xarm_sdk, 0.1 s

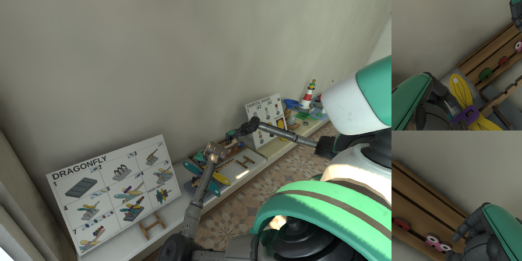R 570 -299 883, 0 0 -100, 100 -1 0, 5, tips 15 32 125, 16 61 125, 6 44 75, -10 40 66, -21 39 60. L 480 -32 931, -2 -18 -98, -98 21 -2, 4, tips 15 -33 124, 16 -59 125, 6 -44 75, -10 -40 66, -21 -39 59. Base. Camera 54 424 1498, 65 -56 -51, -63 -77 4
right.set_servo_cartesian([570.1, -298.7, 882.7, 179.8, 0.2, 89.4])
right.set_gripper_position(48)
right.move_thumb(15.1, 32.1, 124.6)
right.move_index(15.6, 61.3, 125.3)
right.move_middle(6.4, 43.6, 74.8)
right.move_ring(-9.8, 40.4, 66.4)
right.move_little(-21.3, 39.0, 59.9)
left.set_servo_cartesian([479.7, -32.1, 930.9, -178.7, -10.4, -102.1])
left.set_gripper_position(35)
left.move_thumb(14.6, -32.6, 124.2)
left.move_index(15.7, -59.5, 125.4)
left.move_middle(6.1, -43.7, 74.7)
left.move_ring(-9.9, -40.2, 66.2)
left.move_little(-20.8, -39.0, 59.2)
base.move(0.0, 0.0, 0.0)

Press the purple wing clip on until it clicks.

right.set_servo_cartesian([570.1, -298.7, 882.6, 179.8, 0.2, 89.4])
right.set_gripper_position(51)
right.move_thumb(14.7, 31.7, 124.6)
right.move_index(14.8, 61.6, 125.5)
right.move_middle(6.3, 43.7, 74.3)
right.move_little(-21.5, 39.0, 59.6)
left.set_servo_cartesian([480.0, -30.1, 932.3, -178.1, -8.1, -111.3])
left.set_gripper_position(0)
left.move_thumb(15.2, -36.1, 123.7)
left.move_index(16.1, -56.0, 124.9)
left.move_middle(6.1, -43.7, 74.1)
left.move_ring(-10.0, -40.3, 66.6)
left.move_little(-20.9, -38.6, 58.7)
